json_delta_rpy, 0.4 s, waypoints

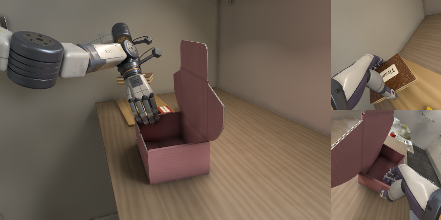R 656 -156 907, 25 -3 -97, -9 -100 0, 28, tips 15 25 124, 21 68 126, 4 68 125, -12 69 122, -28 71 109. L 703 254 957, 3 6 -100, -45 -89 -7, 96, tips 15 11 123, 21 -102 125, 4 -100 125, -12 -100 122, -28 -94 107. Base. Camera 462 -850 1181, 30 89 -33, 94 -34 -4

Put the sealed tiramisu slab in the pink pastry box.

{"right": {"position": {"x": -16.0, "y": 1.5, "z": 50.4}, "thumb": {"thumb_x": -0.1, "thumb_y": -0.4, "thumb_z": 0.0}, "index": {"index_x": 0.0, "index_y": -0.1, "index_z": 0.0}, "middle": {"middle_x": -0.2, "middle_y": -0.3, "middle_z": 0.2}, "ring": {"ring_x": 0.0, "ring_y": 0.1, "ring_z": 0.0}, "little": {"little_x": -0.2, "little_y": 0.1, "little_z": 0.0}}, "left": {"position": {"x": -0.5, "y": -0.3, "z": 1.9}, "grip": 0.86, "thumb": {"thumb_x": -1.9, "thumb_y": -31.0, "thumb_z": 4.0}, "index": {"index_x": -0.9, "index_y": 15.2, "index_z": 3.0}, "middle": {"middle_x": 0.0, "middle_y": 16.7, "middle_z": -1.1}, "ring": {"ring_x": 0.8, "ring_y": 5.0, "ring_z": 0.7}, "little": {"little_x": -0.1, "little_y": -0.3, "little_z": -0.3}}}
